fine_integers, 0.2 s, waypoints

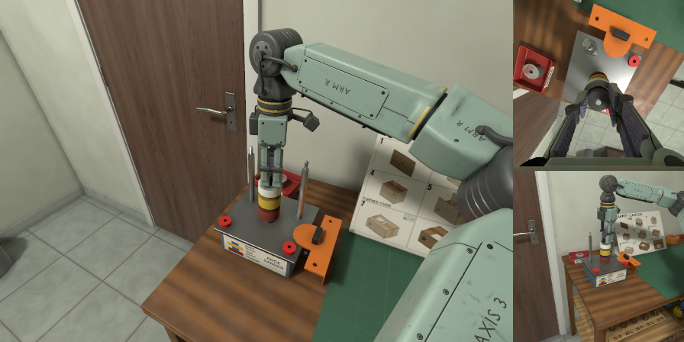R 661 163 224, 0 -1 -100, -97 -24 0, 32. Base. Head 22 35. Camera 237 32 544, 76 30 -58, 37 -93 0
66057,16315,22366,24670,-19348,65,3193,0,0,0,3792,6178

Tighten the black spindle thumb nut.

66060,16250,22365,24557,-19533,7,2383,-2,14,3,3769,6184
